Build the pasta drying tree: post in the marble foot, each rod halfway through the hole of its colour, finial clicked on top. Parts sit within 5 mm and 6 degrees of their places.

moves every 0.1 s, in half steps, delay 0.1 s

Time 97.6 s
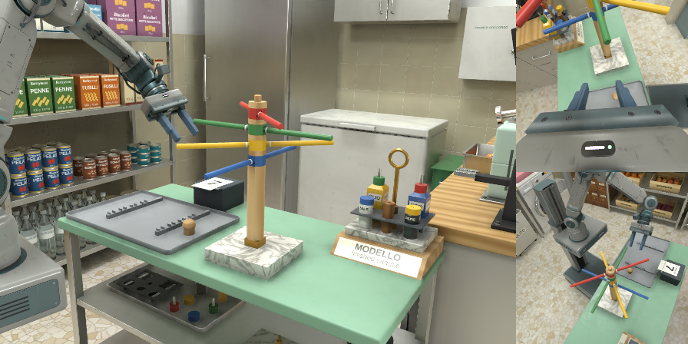C515 R457560542560572466440512421050e388474493

R472596508500464518500
R487594501499464517500
R499592493499466517500
R512586484499464517500
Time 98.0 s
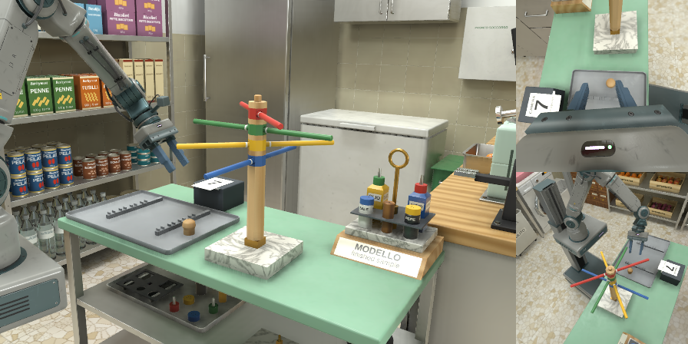C515 R454580542558579480462505408050e390475495

R524582476499464517500
R532574470499468517500
R535562470499472514500
R532544475499478511500
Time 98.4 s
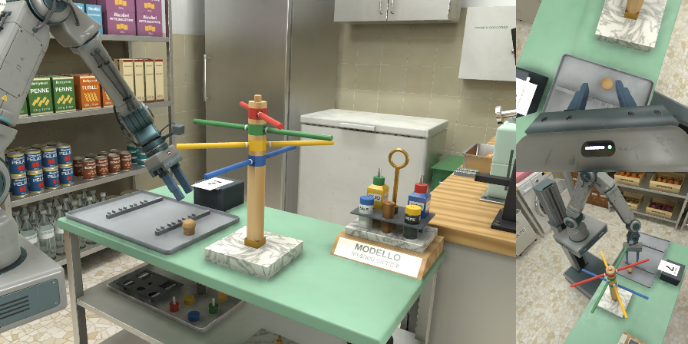C515 R460596537551586492484501401050e397477496

R525532481501484507500
R514516488501492504500
hold
hold
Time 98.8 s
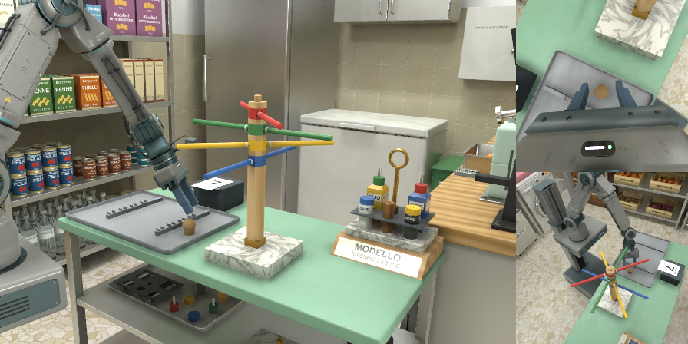C515 R463600534548588496492500400050e401478496

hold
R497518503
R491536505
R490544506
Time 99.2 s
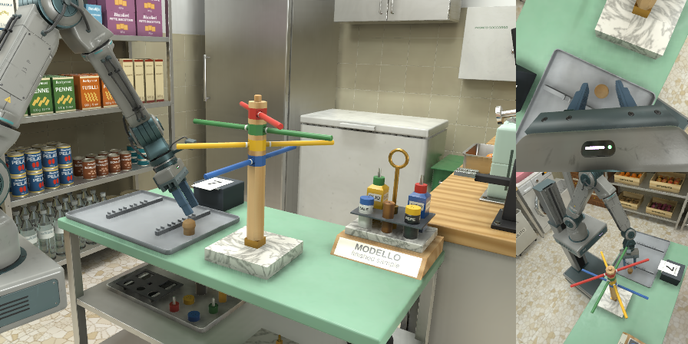C515 R462604535548588496491500400050e401480499

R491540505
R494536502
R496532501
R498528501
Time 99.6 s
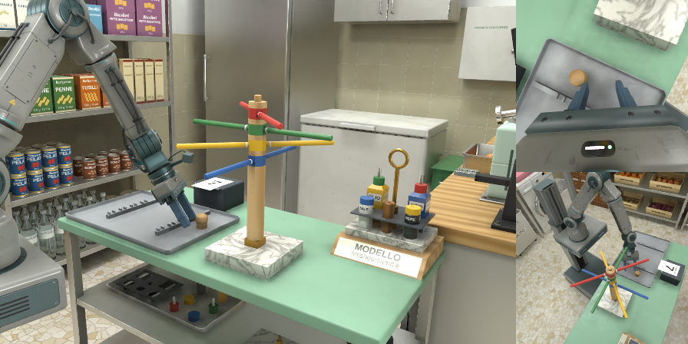C515 R461611535548587496491500400050e400484506

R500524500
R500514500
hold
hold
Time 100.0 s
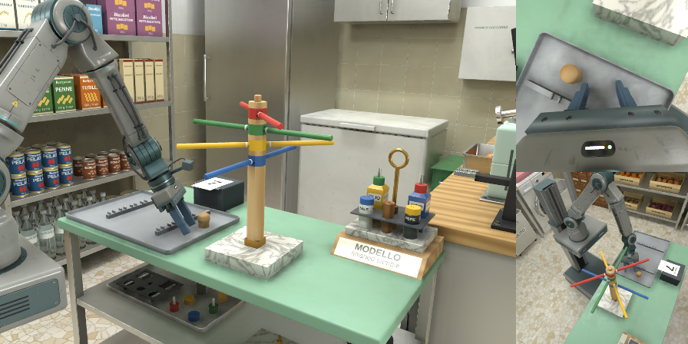C515 R461615535548587496492500400050e400486509

hold
hold
R500482500
R500462500
R502446499
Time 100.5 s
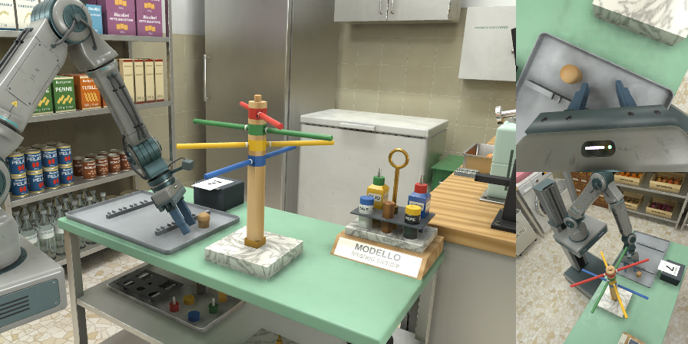C515 R461612535548587496491500400050e400484505

R502442499
R500448500
R500462500
R500480500
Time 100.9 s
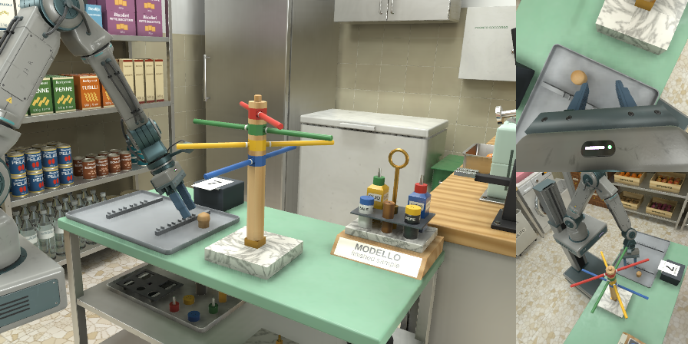C515 R461601535548588496491500400050e400478496

hold
hold
hold
R510500515
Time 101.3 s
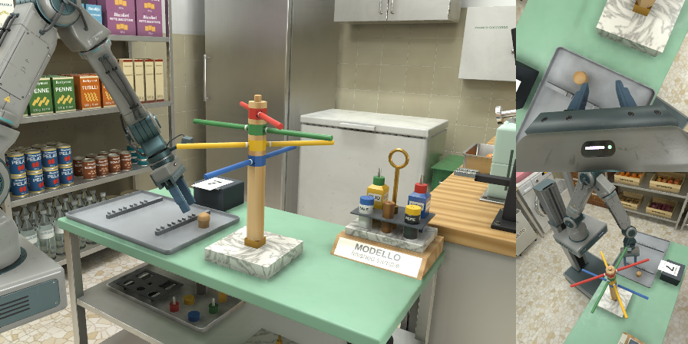C515 R461600535548588496491500400050e400478496

R522500531
R531500545
R533500551
R530500543
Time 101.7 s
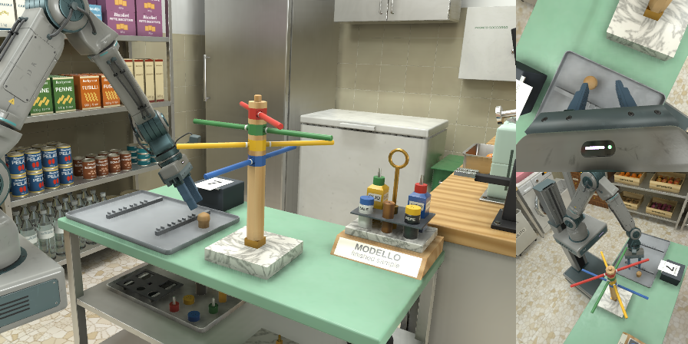C515 R467600544548588496491500400050e404481499

R522500531
R510498515
R502498506
hold
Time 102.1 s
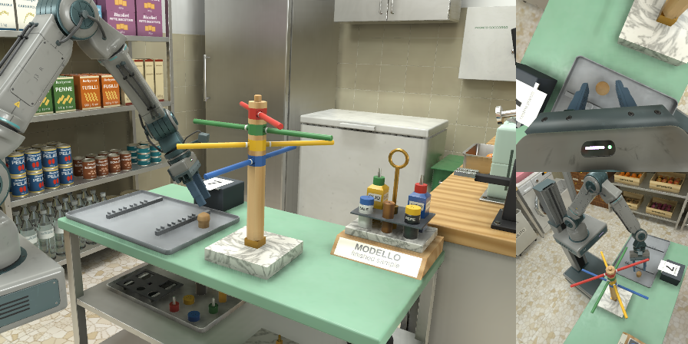C515 R470600548548588496491500400050e406483501

hold
R500518500
R498536501
R498546501
R498542501
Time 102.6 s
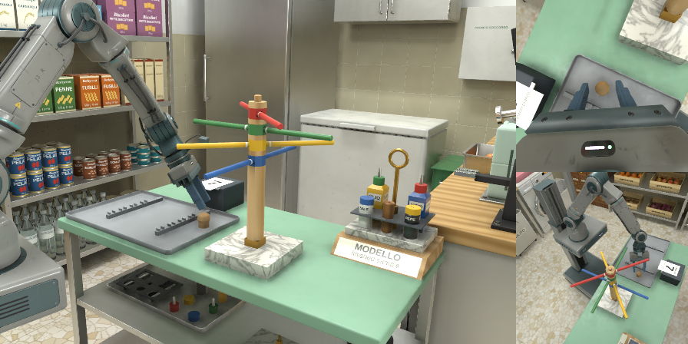C515 R469605548548588496491500400050e407486505

R499536498
R497530500
R500526500
R500524500
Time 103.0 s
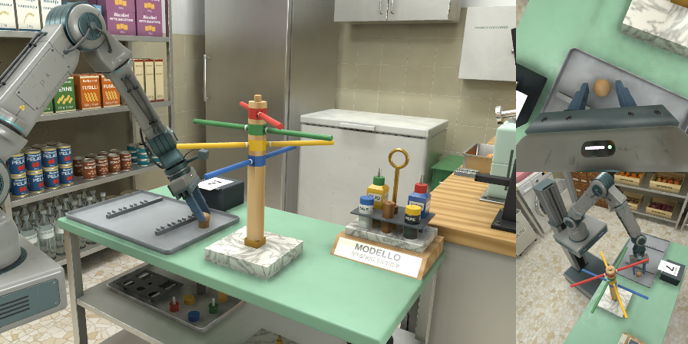C515 R469611548548588496491500400050e407489509

R500516500
hold
hold
hold
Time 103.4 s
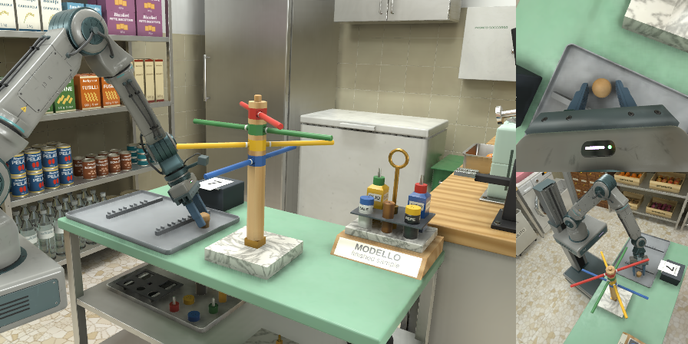C515 R469615548548588496491500400050e408491511

R500500500500500500460
R500500500500500500460
R500500500500500500460
R500500500500500500490
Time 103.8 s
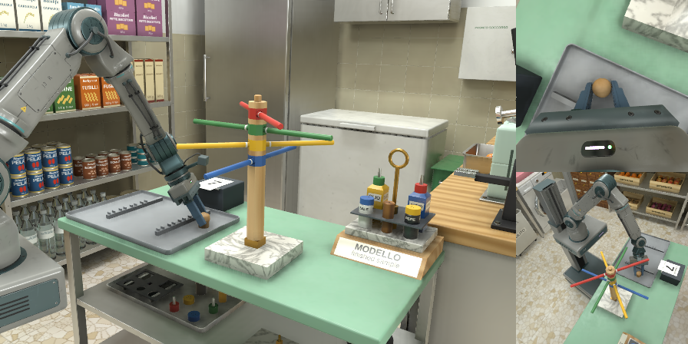C515 R469615548548588496491500400033e408491511

R500500500500500500490
R500500500500500500490
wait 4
R500478500
R502452499
R502426499500502500500
R503412497500506500500
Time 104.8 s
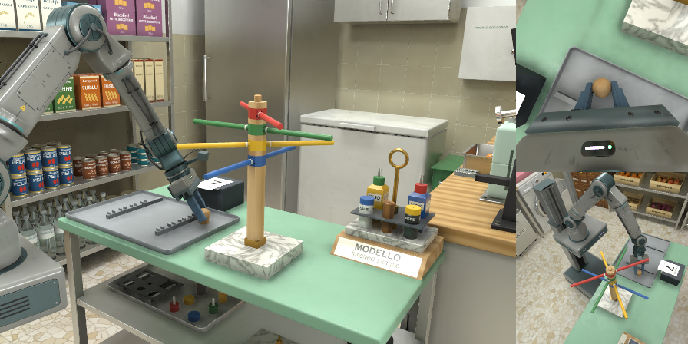C515 R469608548548588496491500400033e407486505

R504398499500510500500
R507392499500512500500
R507388499500514500500
R507390499500514500500
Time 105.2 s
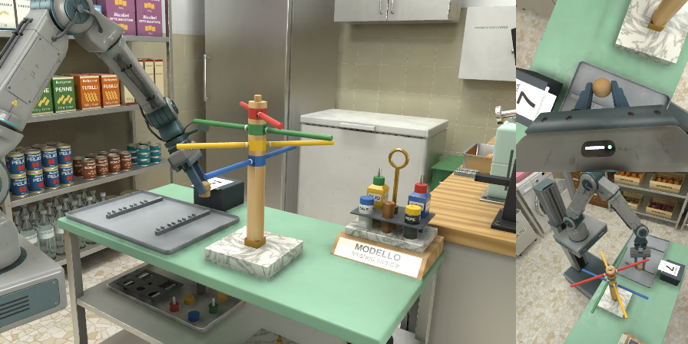C515 R470587548548588493484500401033e404478494

R507390499500514500500
R509390498499514498500
R510390494499514498500
R514392488500516500500
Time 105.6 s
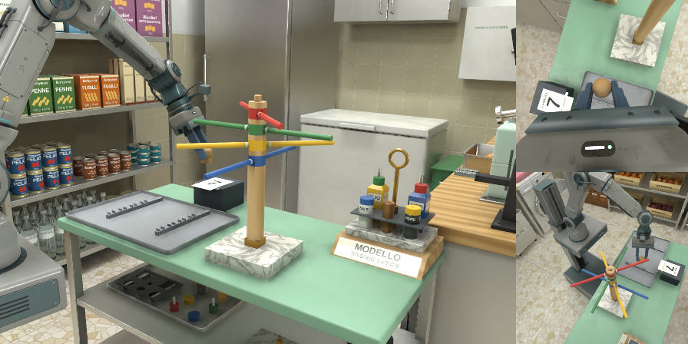C515 R471566548547587488475500403033e401474488

R519394479498516501500
R523396469498514501500
R529402457500514500500
R534408447500514500500
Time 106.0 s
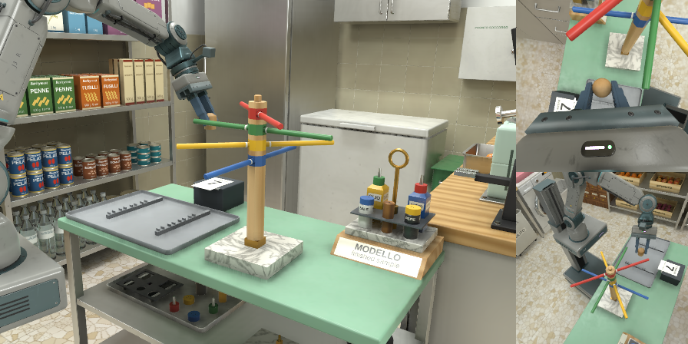C515 R475543544545588483465500406033e400472483

R539418438499516498500
R545430429499516498500
R547440420500514500500
R549446416500514500500
